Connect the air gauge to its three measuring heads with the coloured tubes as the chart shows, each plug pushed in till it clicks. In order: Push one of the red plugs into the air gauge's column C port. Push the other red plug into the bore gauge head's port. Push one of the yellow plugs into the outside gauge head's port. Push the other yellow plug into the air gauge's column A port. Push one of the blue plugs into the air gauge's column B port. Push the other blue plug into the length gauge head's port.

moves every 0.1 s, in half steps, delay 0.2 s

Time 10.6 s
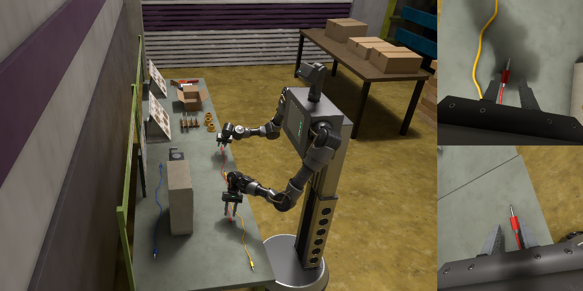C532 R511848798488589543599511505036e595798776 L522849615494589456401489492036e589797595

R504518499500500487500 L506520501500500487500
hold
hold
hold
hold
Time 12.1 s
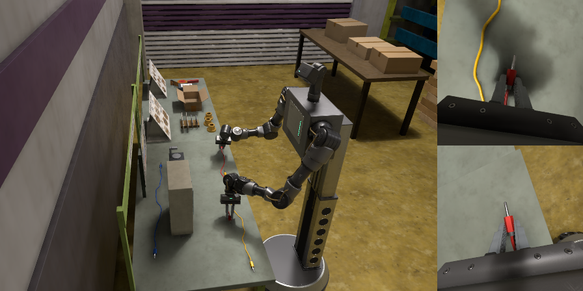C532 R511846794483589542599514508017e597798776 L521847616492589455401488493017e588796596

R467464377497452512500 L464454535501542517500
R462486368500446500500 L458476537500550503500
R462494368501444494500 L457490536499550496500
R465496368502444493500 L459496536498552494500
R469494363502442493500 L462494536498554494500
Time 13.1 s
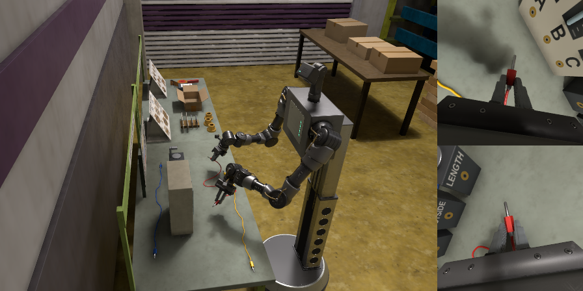C532 R495836732455588512555517582017e589803756 L503836633459588477427483567017e583793596

R470494365506442498500 L464494535494552495500
R471494366506444498500 L464496532495550496500
R470494365506444498500 L461498535493550498500
R464504377506448501500e446480436 L456510528493546498500
R458514389506454501500 L447522523495540496500
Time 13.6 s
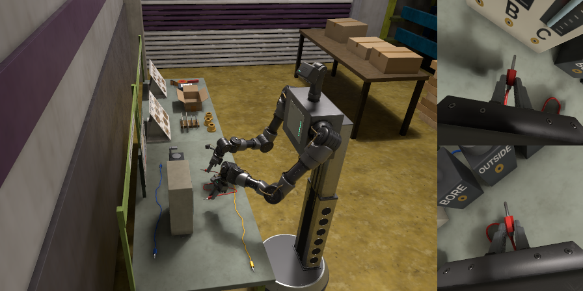C532 R487834698456590495510510599017e578801737 L493835642455589492463490592017e576788599

R455530418503466500500 L448534512498528497500
R454538447500480500500 L455536504500516500500
R462540473500490500500 L470532497
R473528491 L480522497
R487516500
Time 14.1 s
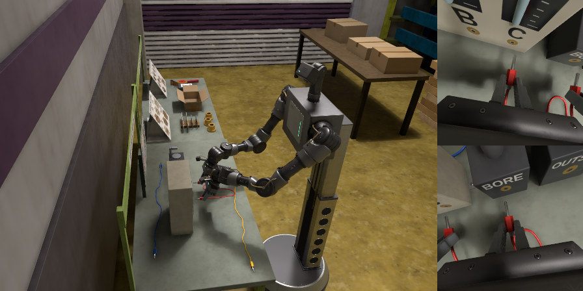C532 R476842679458590486483507598017e565795728 L482843645456590499484493598017e566780601

L497502500
hold
R500500503
hold
R497500502 L498500497
R495500504 L495500494
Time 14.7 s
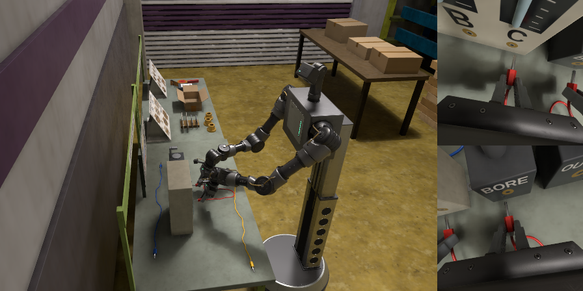C532 R474844679458590486483507598017e563794727 L481844645455590499484492598017e565780602

R492500506 L494500489
R490502507498502501500 L494500489
R489502506 L493500490
R489502506 L491500492
R488500504 L491500492
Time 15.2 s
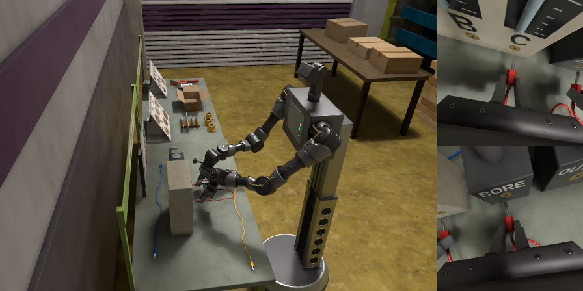C532 R472844680458590486484507598017e562793728 L479844642455590499484493598017e565779601

R490500503 L491500494
R490500500 L489500496
R489500498 L490500497
R488498497 L489498498
R488498497 L489500498
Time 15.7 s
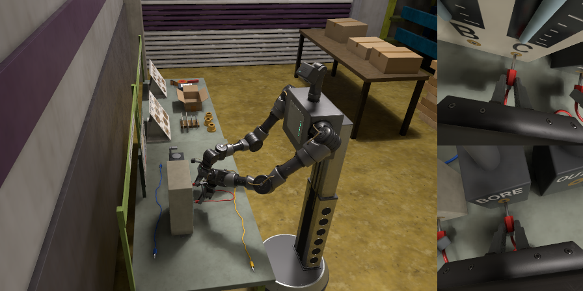C532 R469844681458590486484508598017e560792727 L477844641455590499484492598017e563777602

R486498498 L486498498e485484507
R487500500 L486500495498498501500
R487500500 L486500495
R487500500 L489498496
R484500499 L486498495
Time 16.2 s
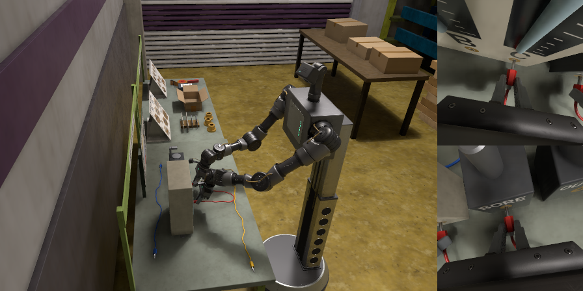C532 R467844680458590486483508598017e557790726 L474844641455589499484493598017e560774603

R483500498 L484500495
R483500498 L481500495
R484500499 L484500495
R482500499 L481498495
R476500498 L476500495
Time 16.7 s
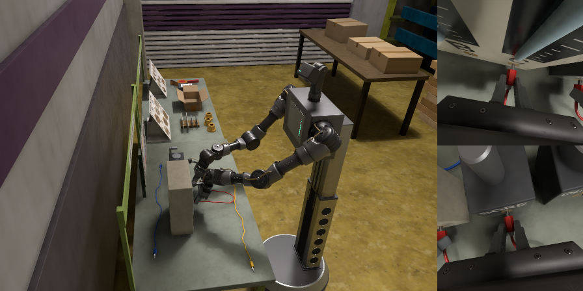C532 R465844680459590486483508598017e554787724 L472844641456590499484493598017e558772606

R473500498 L472500493
R472500496 L472500493
R476500498 L477500493
R484500499 L486500495
R490500500 L492500496
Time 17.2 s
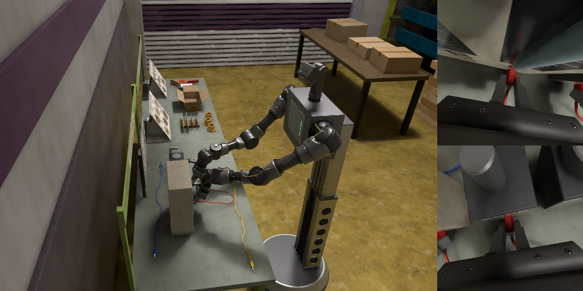C532 R462844679459590486484508598017e552785723 L469844640456590499484493598017e556769608

R496500501 L496500498
L498500497
hold
hold
hold
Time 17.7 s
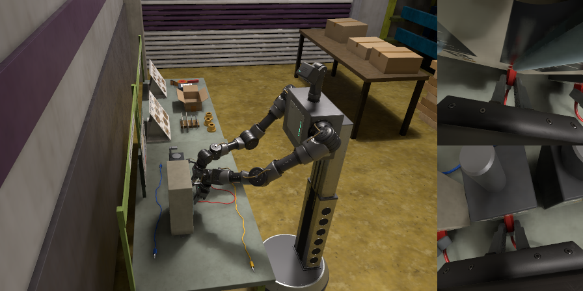C532 R462844679458590486484508598017e552786723 L469844640456590499484493598017e557770607

hold
R496500501501502502519 L498498497500498500519
R498500501 L499500498
hold
R500502500500500500500
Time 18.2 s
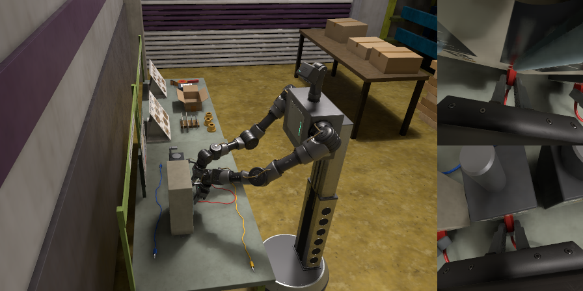C532 R462844679458590487484507598030e552785723 L469844640456590499483493598024e557770607

hold
hold
R503500500
hold
hold
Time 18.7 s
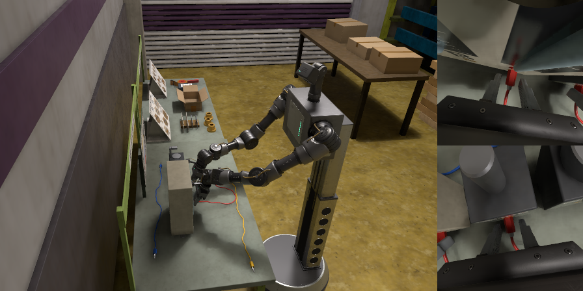C532 R462844679458590487484507598036e552786723 L469844640456590499483493598036e557770607

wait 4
R501500502
hold
hold
hold
R508484501 L514476499
R519466505 L531454494500498500500
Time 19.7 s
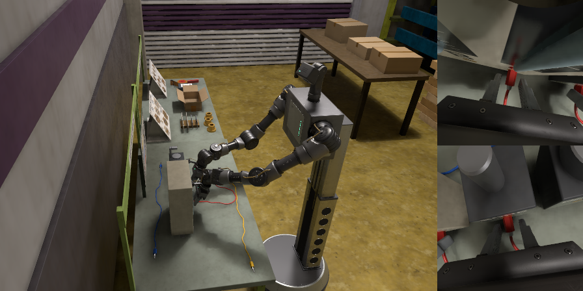C532 R462844680458590487484507598036e553786724 L469844640456590499483493598036e557770607

R535448513497508500500 L554442469503488500500
R551444521496516498500 L574446441504474502500
R561456534495530496500 L584464409504462502500
R567476542494542495500 L583486391506454501500e584564446
R566498548494548495500 L582504383507450502500
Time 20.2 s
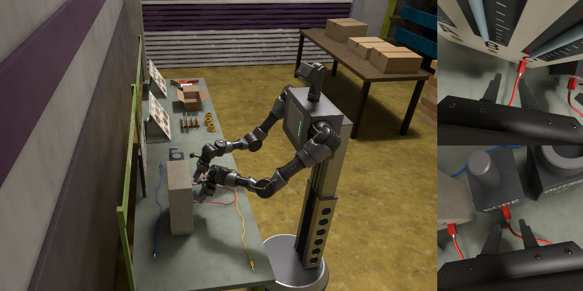C532 R471833684457590489495510599036e562793727 L483833630455589495469490595036e569782594

R561508547494550495500 L577510383505450504500
R558512546492550496500 L579512382505450504500
R558512546490550497500 L579510382505450504500
R560512545490550497500 L580512381505450504500
R558512544490548497500 L579510382504450505500
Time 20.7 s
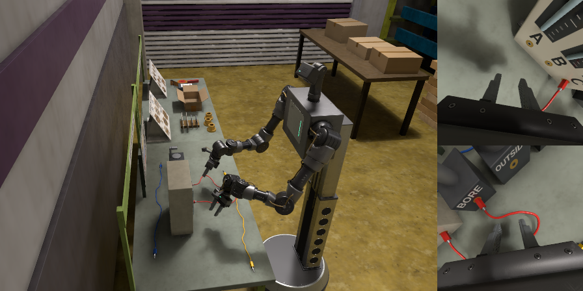C532 R487834696458591500537516592036e573800737 L502834601458589481433484573036e592795583

R557512545492548499500 L580510381504450505500
R558512546492550499500 L579510382502450506500
R558512546491550502500 L580510384502450506500
R558512544491548502500 L578508385502450506500
R556510543492546503500 L578508385503450508500
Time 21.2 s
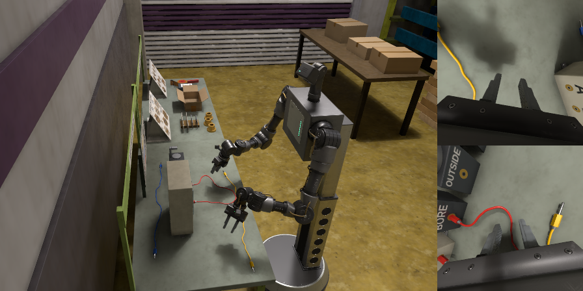C532 R501837707461592510571523566036e580801752 L522837572465588467410478538036e613799573

R550508540492542503500 L576508389500452507500e563492460
R544508534494536502500 L571508398499458506500e552488463
R536508528494530502500 L561506411499464506500e544488469
R530506523497526502500 L550506427499470506500
R525504519497520502500 L539504443500474503500
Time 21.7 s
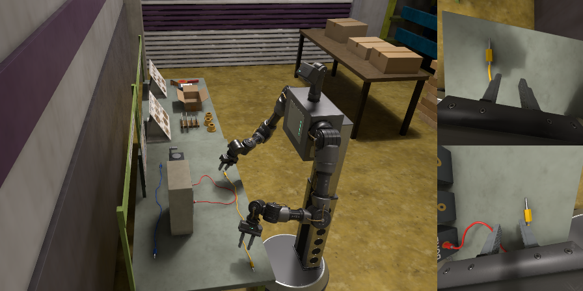C532 R513839716463591517588528537036e581798766 L540838546474586457404472501036e629798565

R514502512498512501500 L525502466498484501500
hold
hold
hold
hold
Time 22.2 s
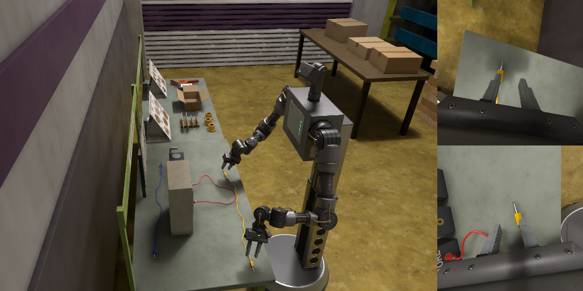C532 R517840719464591520591530528036e581797769 L546839538478586453405470490036e633797563

hold
R501518502503498488500 L502520499503496488500
R503538500507494477500 L504540499505494476500
R503552500511492469500 L504554502506492468500
R503552500511492469500 L504554502506492468500
R504546499509496473500 L505546504505496471500
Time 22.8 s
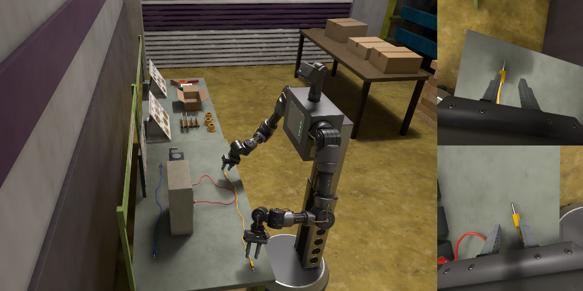C532 R517844719473594522593520531036e583800761 L546844538488588455403480487036e626798566

R506536501509498478500 L506534501503498478500
R506520501 L504520502502500486500
R504508502501500494500
L501500502
R500500500500500500500
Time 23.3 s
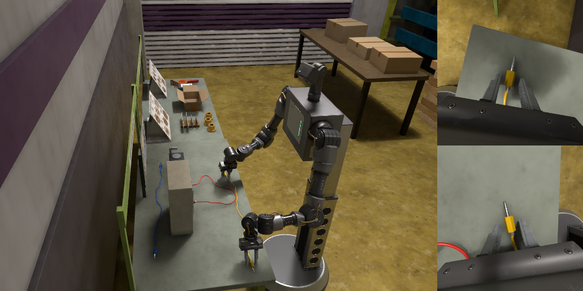C532 R518854719490596528594500534036e582802753 L547853538507590457401500484036e618798568

hold
hold
R498500501500500500473 L500500500500500500473
hold
hold
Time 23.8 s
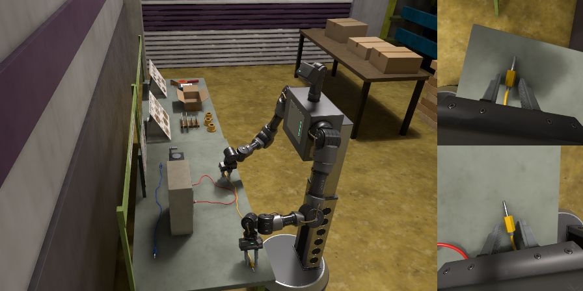C532 R518854719490596528594500534036e582802753 L547853538507590458401500484036e618798568

hold
hold
hold
R499488498498500507500 L497488502498500507500
R498470494495500516500 L493466508497500520500
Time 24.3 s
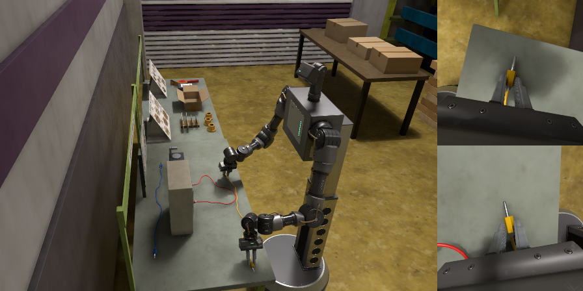C532 R518854719490596528594500534017e582802753 L547853538507590458401500484017e618798568

R490446487489492526500 L481440525496508531500
R481424482485482534500 L464420548496524538500
R465426481486466528500 L445426572496542531500
R451450485492452513500 L432454589500556513500
R440478488500444500500 L424484595499562496500
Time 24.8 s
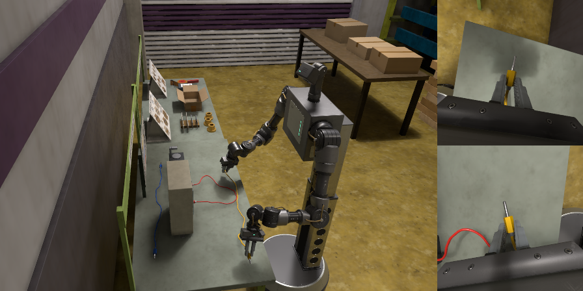C532 R514840716468593517587522544017e583800762 L540839547480588456403477499017e626799568

R437490490505440494500 L422494595499566488500
R440494493510440493500 L425496593496566488500
R441494495512440493500 L428494597496566488500
R442494496512440493500 L430492599494566489500e425494537
R442494496512440493500 L430492599493566490500e422488529
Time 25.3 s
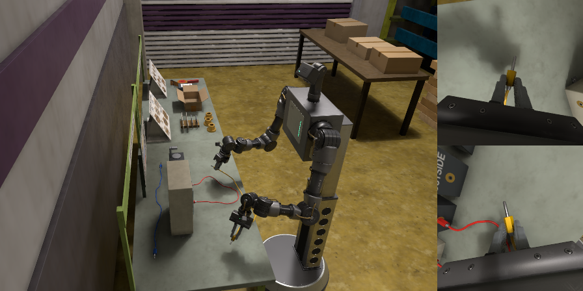C532 R499836713467594504555516582017e585804744 L522836570465589470415484551017e613801577

R441494495512440496500 L427494596491566492500
R441494495513442498500 L429496595491564492500
R438498494512442499500 L426498594492564493500
R434506495512444499500 L426504591491562494500
R432520494510454500500 L424516575492554496500
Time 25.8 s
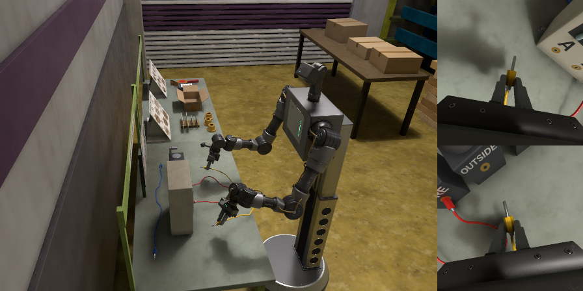C532 R484835712470595498508505600017e574800732 L504835594459590485455495589017e593795582

R437534493506470501500 L426534549495538496500
R448540494503486500500 L439542519497520500500
R465532497501494502500 L458538502
R482520499 L479524496
R494508499 L492510496501500502500
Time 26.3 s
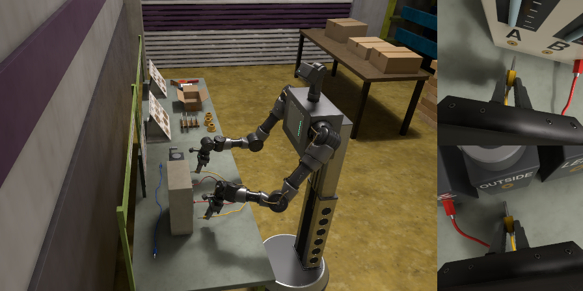C532 R470843711472596495483500599017e561793730 L487843606458590492483501599017e578785580

hold
hold
hold
hold
hold
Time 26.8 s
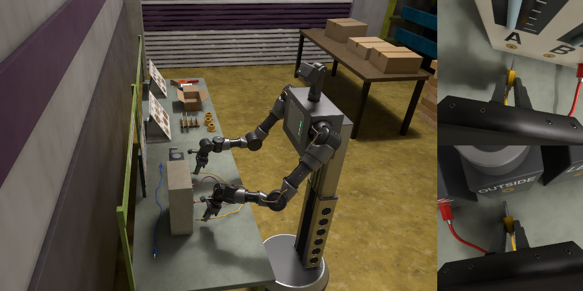C532 R469844711471596495483500599017e561793730 L486844605458590493483500599017e577784580

R500500503 L500498497
R496500505 L498498494
R492500506 L496500491
R490500507 L496500491
R490500507 L494500489
R490498507500502500500 L494500489
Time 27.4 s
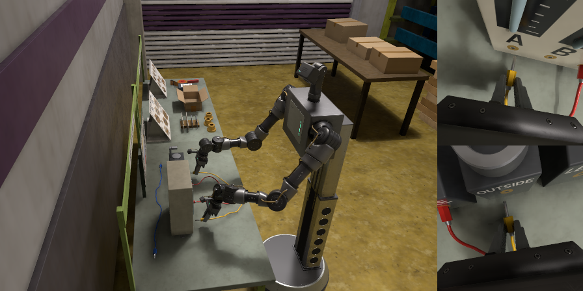C532 R468844711471596495483500599017e560792731 L486844604457590493483500599017e577784579

R489498506 L493498490
R487498502 L491498494
R487500500 L488498497
R489500498 L487500500
R489500498 L487500500
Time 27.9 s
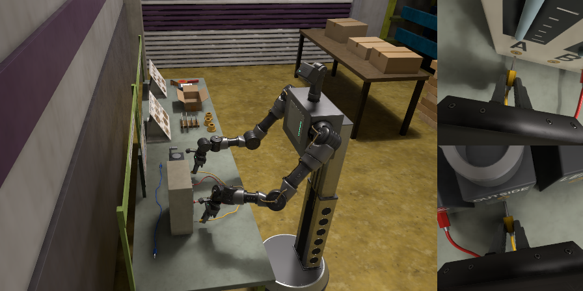C532 R465844713471596496484500599017e557790731 L484844602458590493483500599017e575783579

R489498498 L489500498
R489500498 L489498498
R488500497 L488498497
R486500498 L488500497
R486500498 L488500497
